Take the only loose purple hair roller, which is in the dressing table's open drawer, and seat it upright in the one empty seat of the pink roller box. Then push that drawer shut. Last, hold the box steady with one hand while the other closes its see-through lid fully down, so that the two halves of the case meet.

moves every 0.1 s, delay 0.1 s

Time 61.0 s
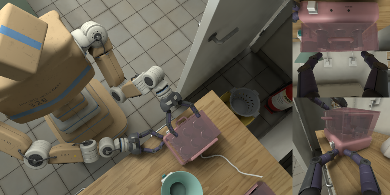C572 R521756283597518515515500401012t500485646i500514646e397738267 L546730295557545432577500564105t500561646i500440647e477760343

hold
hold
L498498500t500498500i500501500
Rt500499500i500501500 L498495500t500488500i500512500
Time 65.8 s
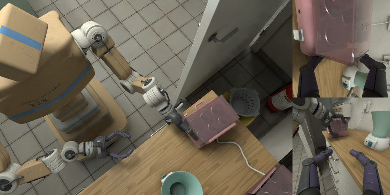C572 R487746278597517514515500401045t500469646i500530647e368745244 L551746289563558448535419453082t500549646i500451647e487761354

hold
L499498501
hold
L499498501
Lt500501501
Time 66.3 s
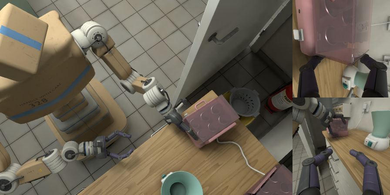C572 R487746278597517514515500401045t500469646i500530647e368745244 L551746289564558449535419453082t500549645i500451647e488761354

L499498501
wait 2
L496497500
L492496498
L485493497
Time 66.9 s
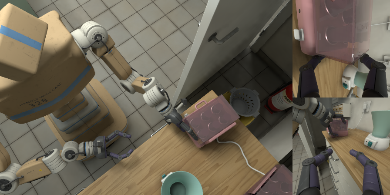C572 R487746278597518514515500401045t500469646i500530647e368745244 L550746289564558449535419453083t500550646i500451647e487761354

L479490497t500499500e500499500
L475485502e496500496
L473481509e491500490
L472478514e488499485
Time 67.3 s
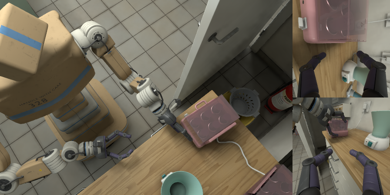C572 R487747278597518515515500401045t500469646i500530647e368745244 L541742288564558449535419453082t500550646i500451647e485762352

L473478515e489497485
L476479514e491495486
L480482512500499500500e495494489
L486487509e502496495
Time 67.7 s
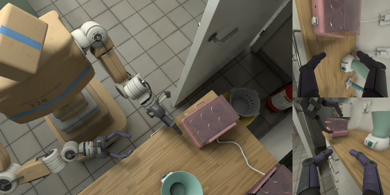C572 R487746278597517515515500401045t500469646i500530647e368745244 L531733294564557448535419453082t500549646i500451647e481760346

L491492506e508498501
Le507498503
L498497501
hold
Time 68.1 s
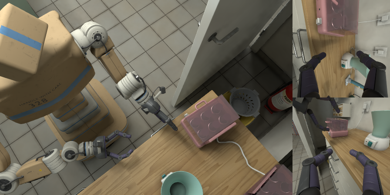C572 R487746278597517514515500401045t500469646i500530647e368745244 L528731296564557449536419453082t500549646i500451647e483760347

hold
hold
hold
hold
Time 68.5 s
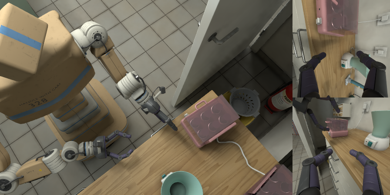C572 R487746278597517514515500401045t500469646i500530647e368745244 L528731296564558449536419453082t500549646i500451647e482760347

hold
hold
hold
hold
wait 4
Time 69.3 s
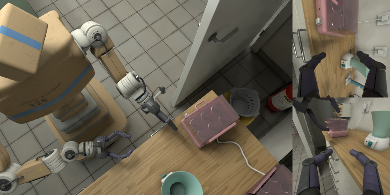C572 R487746278597517514515500401045t500469646i500530647e368745244 L528731296564557449536419453082t500549646i500451647e482760347

hold
hold
hold
hold
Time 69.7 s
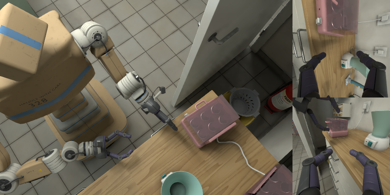C572 R487746278597517514515500401045t500469646i500530647e368745244 L528731296564557449536419453082t500549646i500451647e482760347

done
